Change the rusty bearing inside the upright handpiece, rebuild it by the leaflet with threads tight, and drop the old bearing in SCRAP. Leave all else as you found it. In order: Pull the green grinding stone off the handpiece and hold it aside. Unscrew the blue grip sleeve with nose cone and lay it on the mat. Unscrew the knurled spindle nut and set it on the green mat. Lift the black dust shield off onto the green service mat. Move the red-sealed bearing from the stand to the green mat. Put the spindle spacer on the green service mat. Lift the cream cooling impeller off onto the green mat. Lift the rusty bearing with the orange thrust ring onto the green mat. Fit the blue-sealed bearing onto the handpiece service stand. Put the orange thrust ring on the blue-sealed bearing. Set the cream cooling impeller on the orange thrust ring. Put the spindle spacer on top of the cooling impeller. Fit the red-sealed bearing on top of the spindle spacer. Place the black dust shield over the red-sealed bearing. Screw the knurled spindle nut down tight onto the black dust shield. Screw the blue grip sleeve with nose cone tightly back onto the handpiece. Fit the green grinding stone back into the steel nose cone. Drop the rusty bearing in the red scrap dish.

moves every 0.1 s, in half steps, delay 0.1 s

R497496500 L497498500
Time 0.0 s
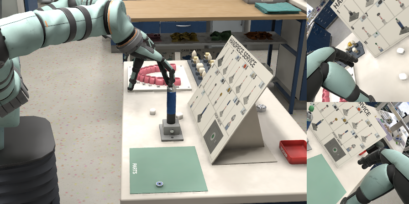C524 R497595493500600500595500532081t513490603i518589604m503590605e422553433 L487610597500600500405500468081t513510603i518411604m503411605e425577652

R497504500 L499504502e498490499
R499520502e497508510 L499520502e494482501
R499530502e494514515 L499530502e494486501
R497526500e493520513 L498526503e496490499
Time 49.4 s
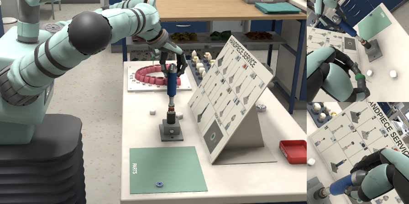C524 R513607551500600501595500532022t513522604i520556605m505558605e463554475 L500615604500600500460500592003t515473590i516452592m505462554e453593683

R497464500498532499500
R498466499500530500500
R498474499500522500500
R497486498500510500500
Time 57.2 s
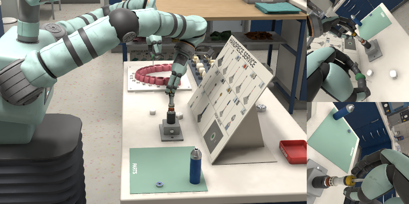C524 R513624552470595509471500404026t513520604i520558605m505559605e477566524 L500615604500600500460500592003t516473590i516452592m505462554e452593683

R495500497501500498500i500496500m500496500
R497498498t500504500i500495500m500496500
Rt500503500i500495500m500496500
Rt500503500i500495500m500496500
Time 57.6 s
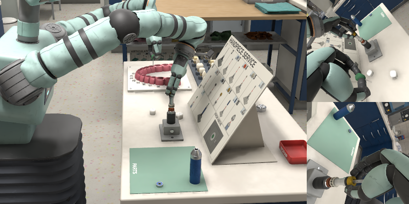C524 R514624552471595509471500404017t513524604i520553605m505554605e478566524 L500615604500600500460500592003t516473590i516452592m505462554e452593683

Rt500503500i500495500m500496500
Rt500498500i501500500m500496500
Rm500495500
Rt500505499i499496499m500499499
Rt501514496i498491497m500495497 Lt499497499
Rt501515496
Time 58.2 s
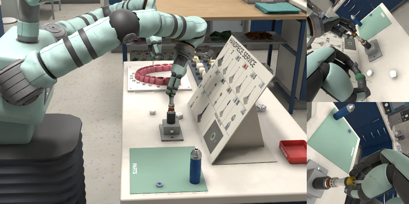C524 R513624551471595509471500404013t513525604i520551606m505550605e478566524 L500615604500600500460500592003t516473590i516452592m505462554e452593683

R497498498500498500500t501515495i499491497m500494497
R497498498500488500500t501516495m500493497
R496498499500476500500i498491497
R496498499500460500500e500498500
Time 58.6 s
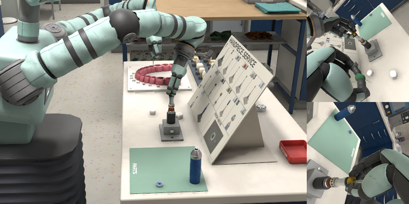C524 R514624552470595507477500403011t513526604i521549605m505550605e477565524 L500615604500600500460500592004t515473590i516452592m505462554e452593683

R496498499500448500500
R496498499500444500500t500519493i498489496m499492496
R497498498500444500500t500520492i498488495
R496498499500444500500t499521492
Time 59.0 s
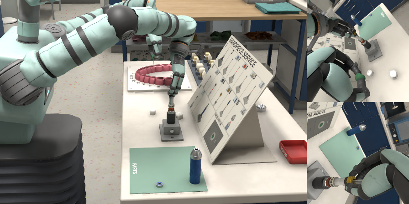C524 R513624552470595495516500401010t515527604i520550606m505548604e476561522 L500615604500600500460500592004t515473590i516452592m505462554e453593683

R497498498500444500500t498522492i498487495m500493497
R497498498502454501500t497521492
R498498496503468500500
R498498496500484500500t496521491
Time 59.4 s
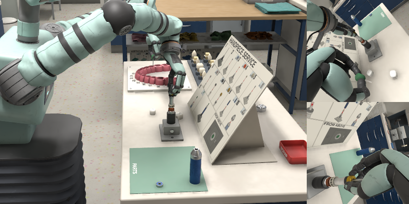C524 R513624552473595484551500414009t516527604i521550606m505548604e474558518 L500615604500600500460500592004t515473590i516452592m505462554e453593683

R498498496500496500500
hold
hold
hold
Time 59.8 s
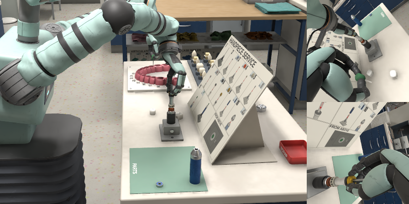C524 R513624552474595483555500417009t512527604i522549605m505549605e474558518 L500615604500600500460500592004t515473590i516452592m505462554e453593683

hold
R496498495503480495500t502518493i496489496m500493497
R496498495507456493500t502516494i496490496m500494497
R495496494513434489500t502515495i497492497m500495498
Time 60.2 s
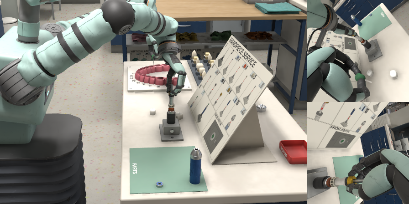C524 R513624552479596482564500423009t511527604i521549605m505549605e474557513 L500615604500600500460500592004t515473590i516452592m505462554e453593683

R495496494518414488500t501515495m500496498e498500403
R495498494521406491500t501514495e498516383
R496498492525404493500i498492497m500497499
R496498492526404499500t500513496
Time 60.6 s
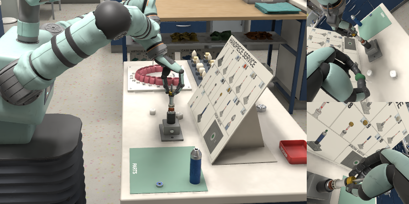C524 R513624552497599487598500478010t512526604i520549605m505549604e472559489 L500615604500600500460500592004t515473590i516452592m505462554e453593683

R497498493523404502500
R497498493515404503500
R499498494506408502500
R500498497503424500500t500511497
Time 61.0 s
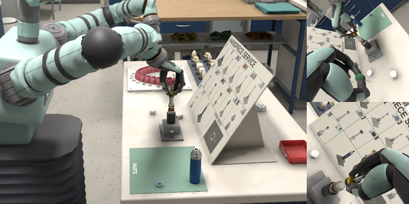C524 R513624551500600499587500549010t512528604i520551606m504550605e469569469 L500615604500600500460500592004t515473590i516452592m505462554e453593683

R500496497503448500500t500508498i499492498m500497499
R500498497502494501500t500503499i500498499m500499499
R500498497500540503500t500500499i500501500m500501500
R498498496499578502500t500499500i499502500
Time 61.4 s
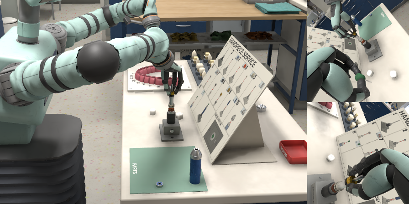C524 R513624551500600500574500567011t512527604i521551606m504550605e468570468 L500615604500600500460500592004t515473590i516452592m505462554e453593683

R498498499500604500500t500498500i499502500m500502500
R498498499500612500500t500497500i499502500m500503500
R498496499500614500500t500496500i500503499m500504500
R500496500498614499500
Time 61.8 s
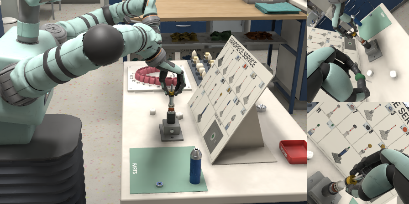C524 R513624551499600501600501497016t512524604i520554606m504553605e472561483 L500615604500600500460500592004t515473590i516452592m505462554e453593683

R497498500498614499500t500499500m500503500
R497498500500614500500i500502500
R497496500499614502500
R497498498499614502500t501501500
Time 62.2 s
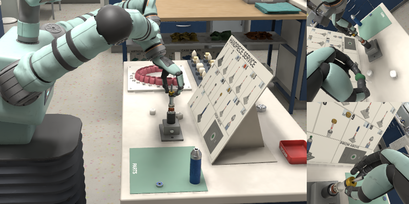C524 R514624551500600501562501422022t512522604i520557605m504556605e475558504 L500615604500600500460500592004t515473590i516452592m505462554e453593683

R497498498500612500500
R497498498500612500500t501500500
R497498498499612502500
R497498498499610502500m501500500
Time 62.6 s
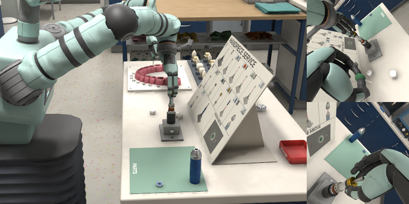C524 R513624551500600500480500402021t513523604i520557605m504556605e477563517 L500615604500600500460500592004t515473590i516452592m505462554e453593683

R497498498500610500500
R498498496501612498500i500499500
R498498496501612498500t500499501
R496500495502610501500
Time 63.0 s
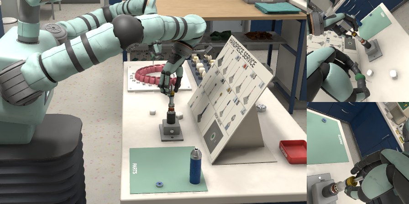C524 R513624552501600500413501451021t513523604i520557605m505556605e482572513 L500615604500600500460500592004t515473590i516452592m505462554e453593683

R496500495502612501500
R498498496500612500500e512562410
R497498498500608500500t500503500i500497500m500498500
R496496499503590500500t500506500i500495500m500496500
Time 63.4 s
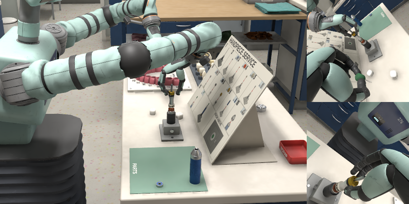C524 R514624551500600499406501533022t513522605i520556605m505556605e485585494 L500615604500600500460500592004t515473590i516452592m505462554e452593683

R496496499503566500500m500496500
R497496500503534500500t500506500i500495500m500495500
R498498499501510498500t500505500i500495500m500501500
Rt500502500i500499500m500499500
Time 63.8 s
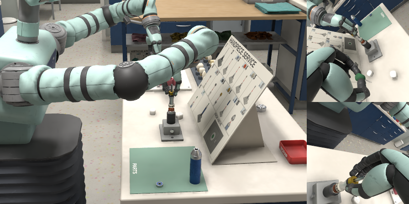C524 R513624551500600500426500568013t513527605i520551606m506554606e483590485 L500615604500600500460500592004t515473590i516452592m505462554e452593683

R498498499500500500500t500506498i499498499m500496498
R498498499500496500500t501510496i498496498m499493497 Lt501496498
R497498500500476500500
R497498500500450500500t500510497i499494498m499493498
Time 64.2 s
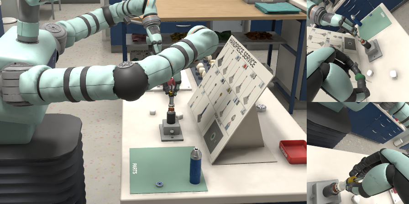C524 R513624551500600500424500565011t513529604i520551605m505554605e484589487 L500615604500600500460500592003t515473590i516452592m505462554e452593683

R497498500501420498500t500510497
R497498500501398498500t500512497i499493498m500493498
R497496500498390499500t500513496m500493497
R496496502498388499500t500514495m500493497
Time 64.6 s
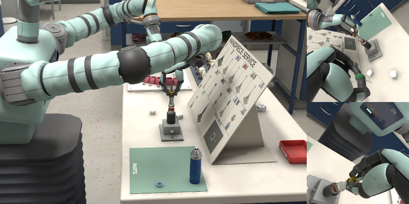C524 R514624551500600501400500507010t513529605i520550605m505552605e484578505 L500615604500600500460500592003t515473590i516452592m505462554e452593683

R494496501498386499500
R496496499498386499500t499514495
R494496498498386499500
R494496498500386497500
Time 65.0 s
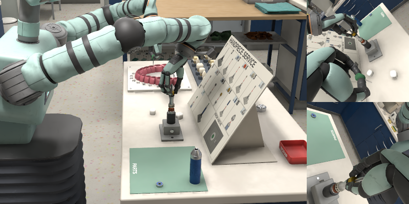C524 R514624552500600500429500429010t514528605i520550605m505552605e479566518 L500615604500600500460500592003t515473590i516452592m505462554e452593683

R495496497500386500500
R495496497500384500500
R495498497501386498500e489474453
R495498494501386498500
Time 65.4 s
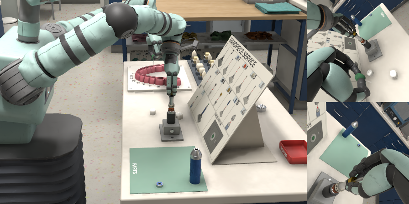C524 R514624552500600500508500400010t514528605i520549605m505552605e475558512 L500615604500600500460500592003t515473590i516452592m505462554e452593683

R495496494501386498500t497515495m500495498
R496496495500386500500
R496498495500386500500e491510405
R496498495503386500500
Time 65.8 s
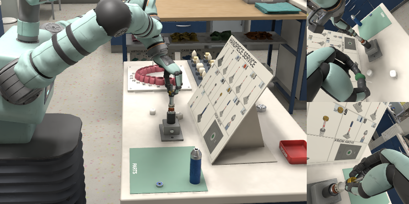C524 R513624552500600499581500442010t514527605i520549605m505551605e472556495 L500615604500600500460501592003t515473590i516452592m505462554e453593683

R497496493503386500500
R497496493502386501500
R499498494502386501500
R499498494503390500500
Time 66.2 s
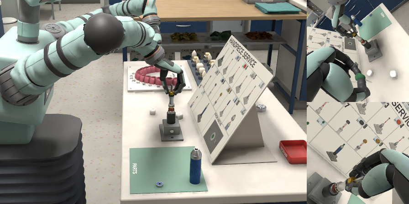C524 R513624552499600499597501524010t513528605i520549605m505552605e469564474 L500615604500600500460501592003t515473590i516452592m505462554e453593683

R500496493504410498500
R502496494504438498500t497511497i500496499m500496499
R502496497503488500500t499504499i500498499m500498499
R501498498502538501500t500499500i499500500m500501500
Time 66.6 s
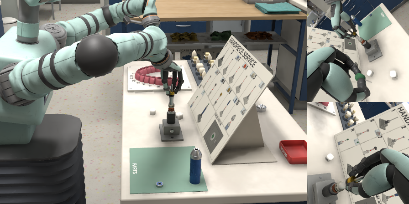C524 R513624552500600500570500572011t513528605i521551606m505552605e468569468 L500615604500600500460500592003t515473590i516452592m505462554e453593683

R498498499500578500500t501499500i499500500
R498498499500602500500t500498500i499501500m500503500
R498496499501612498500t500498500i500501500m500503500
R498496499501614498500t500495499i500504499m500504500
